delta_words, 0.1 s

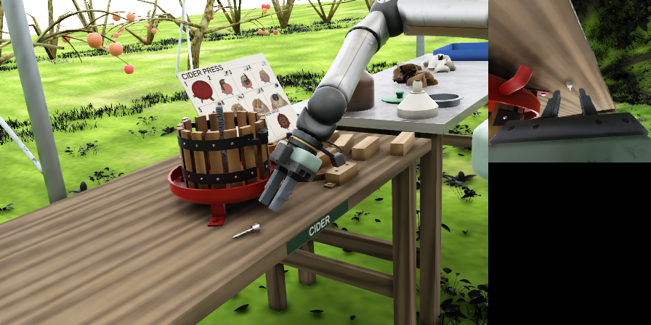R 14 388 938, -59 77 -26, 40 0 -91, 36. Base. Camera 445, -3 30 95, 99 10 0

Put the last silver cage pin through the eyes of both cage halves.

R left 15 down 20 near 6 cw 1 B500500500
